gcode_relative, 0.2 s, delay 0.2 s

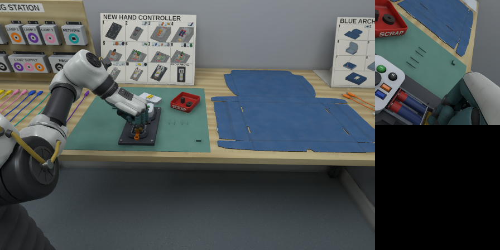R 341 -394 40, 2 -1 -100, -16 -99 1, 0, tips 21 44 80, 18 45 123, 6 44 75, -10 40 66, -22 38 60. Base. Camera -224 -463 458, 79 -12 -60, -14 -99 1

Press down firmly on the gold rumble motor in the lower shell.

G91 G1 X0.1 Y0.2 Z-0.7
